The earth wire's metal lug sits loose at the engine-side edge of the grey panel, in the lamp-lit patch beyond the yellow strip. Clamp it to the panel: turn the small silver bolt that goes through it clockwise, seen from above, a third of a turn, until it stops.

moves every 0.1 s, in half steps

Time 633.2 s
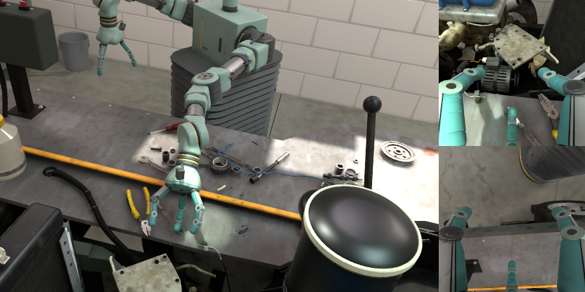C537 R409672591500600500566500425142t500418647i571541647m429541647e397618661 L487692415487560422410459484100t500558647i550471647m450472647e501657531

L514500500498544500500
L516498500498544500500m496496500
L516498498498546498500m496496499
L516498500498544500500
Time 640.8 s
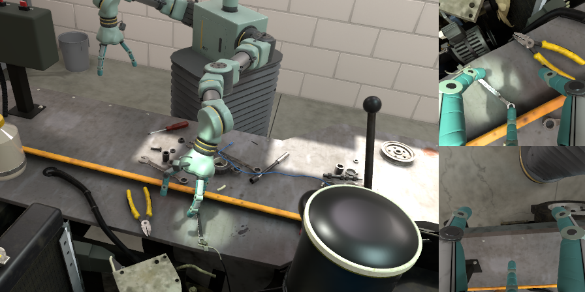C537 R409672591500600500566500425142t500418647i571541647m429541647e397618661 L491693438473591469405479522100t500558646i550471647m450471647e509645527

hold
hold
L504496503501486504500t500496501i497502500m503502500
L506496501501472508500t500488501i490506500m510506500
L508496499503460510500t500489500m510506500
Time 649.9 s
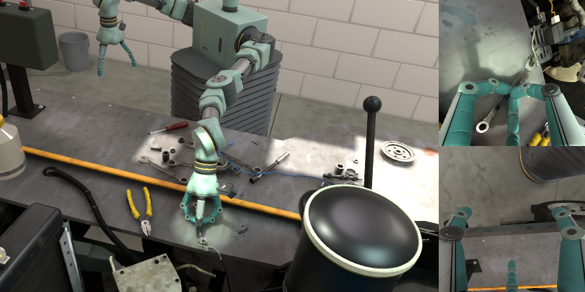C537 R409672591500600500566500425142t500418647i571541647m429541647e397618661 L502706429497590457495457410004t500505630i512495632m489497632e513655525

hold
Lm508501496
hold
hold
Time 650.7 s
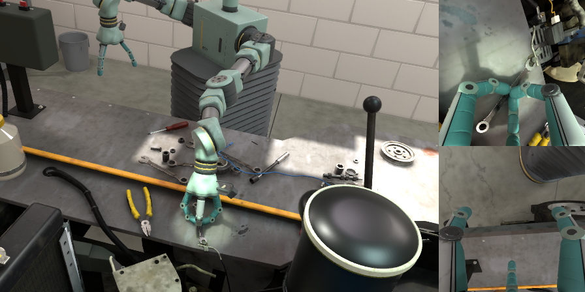C537 R409672591500600500566500425142t500418647i571541647m429541647e397618661 L502706429497590457495457410004t500505630i512495632m489497632e513655525

hold
hold
hold
hold
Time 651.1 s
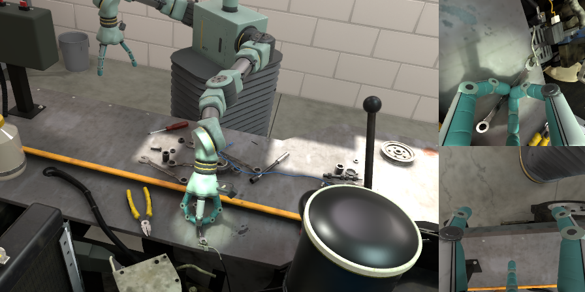C537 R409672591500600500566500425142t500418647i571541647m429541647e397618661 L502706429497590457495457410004t500505630i512495632m489497632e513655525

hold
hold
hold
hold
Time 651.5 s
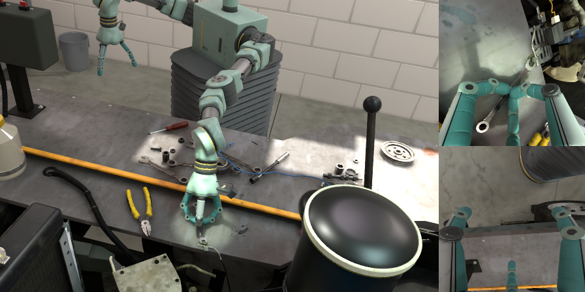C537 R409672591500600500566500425142t500418647i571541647m429541647e397618661 L502706429497590457495457410004t500505630i512495632m489497632e513655525

L503492508
L503486510
L502486512
L501486510
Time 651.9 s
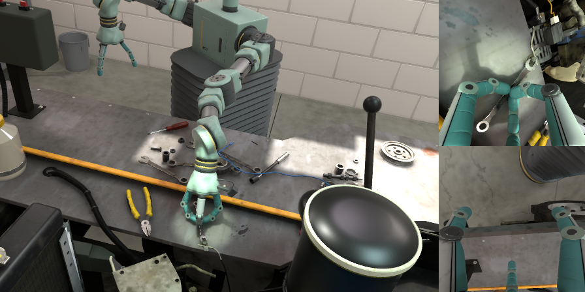C537 R409672591500600500566500425142t500418647i571541647m429541647e397618661 L502705430497590457495457410004t500505630i512495632m489497632e512654526

hold
hold
hold
L501492510t500502502i497500498m503498499
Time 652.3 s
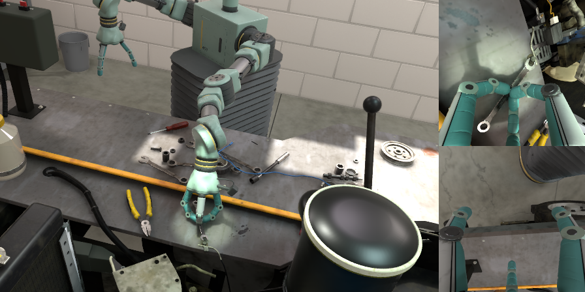C537 R409672591500600500566500425142t500418647i571541647m429541647e397618661 L503705430497590457495457410004t500505630i512495632m489497632e511654526

L500488514500502500500
L500484516500516500500t500501501i496500498m504499498
L502482518500532500500t500498499i493502496m507501496
L505476522500544500500t500497498i492503495m508502495
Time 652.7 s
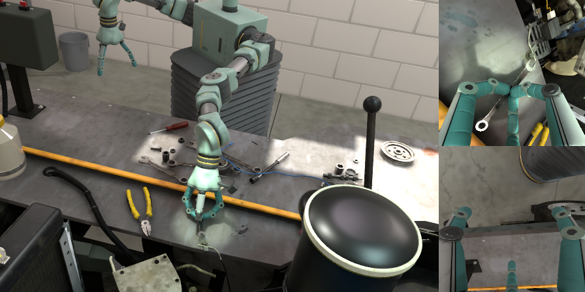C537 R409672591500600500566500425142t500418647i571541647m429541647e397618661 L503703432493590458485457411005t500505631i512494632m489496632e508654527

L504474530500550500500
L501470536500550500500
L501468540498550500500
L498470543498552500500t500499499
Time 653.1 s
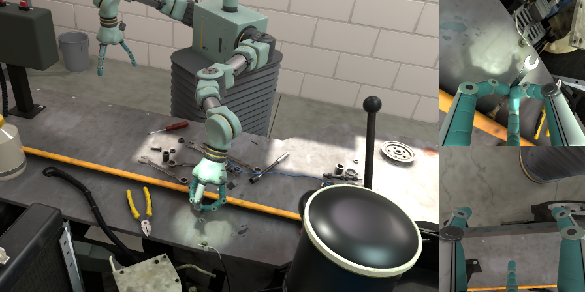C537 R409672591500600500566500425142t500418647i571541647m429541647e397618661 L502698437481590461461457419003t500504630i512494632m489498631e504651530

L500474542500552500500
L497478541500552498500
L499482540500552498500
L497486541500552500500t500498500m507501497
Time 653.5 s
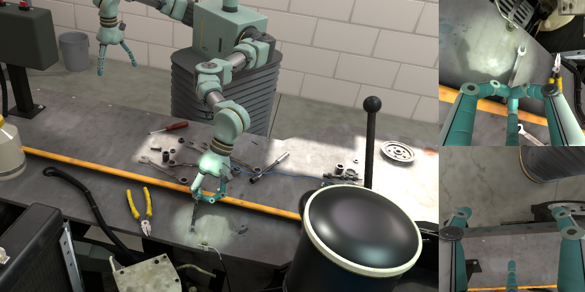C537 R409672591500600500566500425142t500418647i571541647m429541647e397618661 L502696443472590467441457431000t500505630i508495631m491496631e502647531

L497488541500552500500
L495492541500550500500t500499503i498501502m503500502
L495492541500550500500
L495494541500552500500t500500502i497502501m504501501
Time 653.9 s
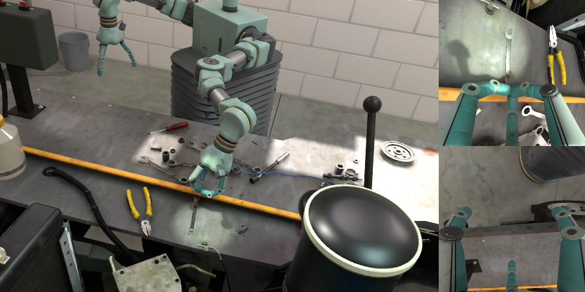C537 R409672591500600500566500425142t500418647i571541647m429541647e397618661 L501695449464590477424457451001t500504632i509495633m491496634e502644531

L495494541500552500500i495503499m506502499
L495494541500552500500t500498499i497502497m504501497
L493496541500550500500t500497498i496503496m505502496
L493494541500550500500m505502496
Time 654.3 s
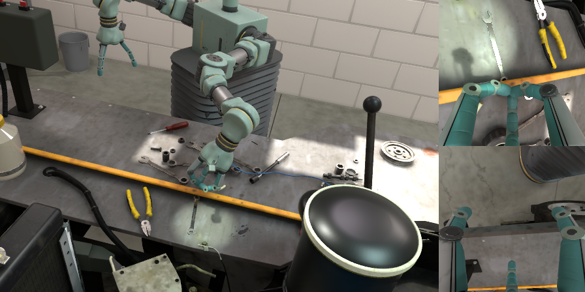C537 R409672591500600500566500425142t500418647i571541647m429541647e397618661 L499695457458590490412457478000t500504633i508495633m491496634e504640531

L493494541500552500500
L493494541500552500500
L491494541500552500500t500498498i496502497
L491494541500550500500m505501496
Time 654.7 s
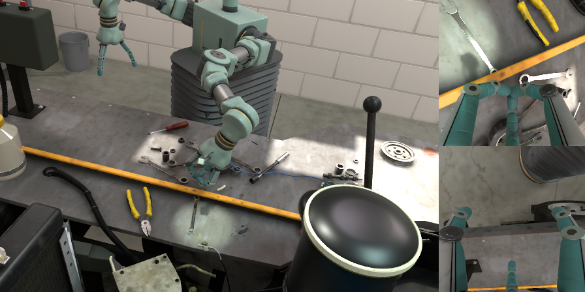C537 R409672591500600500566500425142t500418647i571541647m429541647e397618661 L498694463457590502410457505000t500504633i508495633m491496634e505637530

L492494543500550500500
L493492541498550500500m504501497e508478499
L494494543500552500500t500499499i497502497e512470502
L491494541500552500500e520462499
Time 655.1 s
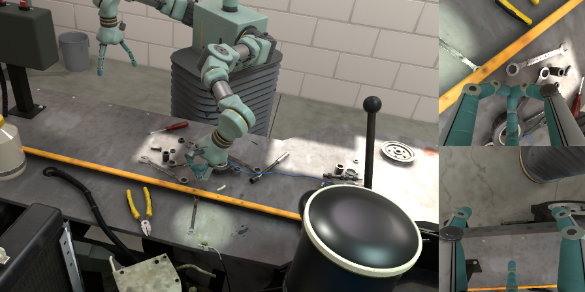C537 R409672591500600500566500425142t500418647i571541647m429541647e397618661 L497694470459590514415457531000t500504632i508495633m491496633e506633531

L492494543500552498500e528450496
L491494541500550498500i497501498e536444497
L489492542500550500500e544446496
L489492542500550500500m504501497e548454494
